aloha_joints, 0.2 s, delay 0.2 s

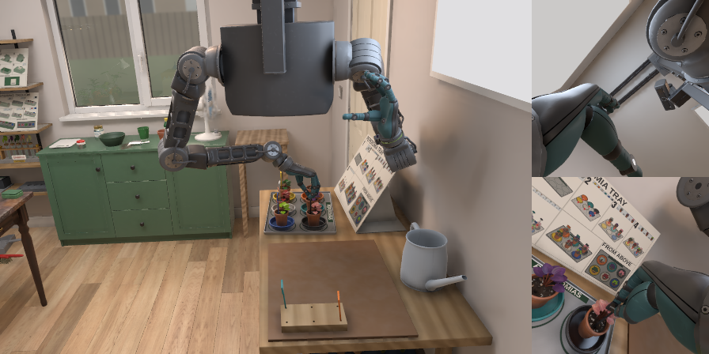R joints -6 28 -115 112 -43 -45 30, -155 83 1042, 8 21 -97, -6 98 21, 0, tips 13 42 123, 21 54 126, 2 57 126, -13 47 121. L joints -48 16 16 138 -2 71 77, 234 227 1481, 34 -84 42, -1 -45 -89, 96, tips 15 12 123, 21 -106 124, 4 -106 125, -13 -107 122. Torso joints 675. Base. Camera 1347 162 1688, -92 -15 -36, -14 99 -4
[-0.844, 0.278, 0.280, 2.413, -0.034, 1.246, 1.348, 1.00, 0.015, 0.012, 0.123, 0.021, -0.106, 0.124, 0.004, -0.106, 0.125, -0.013, -0.107, 0.122, -0.098, 0.497, -2.003, 1.956, -0.759, -0.787, 0.520, 0.00, 0.013, 0.042, 0.123, 0.021, 0.054, 0.126, 0.002, 0.057, 0.126, -0.013, 0.047, 0.121, 0.675, 0.000, 0.000, 0.000]

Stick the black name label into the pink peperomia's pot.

[-0.844, 0.278, 0.280, 2.413, -0.034, 1.246, 1.348, 1.00, 0.015, 0.012, 0.123, 0.021, -0.106, 0.124, 0.004, -0.106, 0.125, -0.013, -0.107, 0.122, -0.089, 0.491, -2.019, 1.982, -0.745, -0.824, 0.506, 0.00, 0.021, 0.080, 0.102, 0.019, 0.028, 0.113, 0.004, 0.043, 0.119, -0.013, 0.047, 0.121, 0.676, 0.000, 0.000, 0.000]
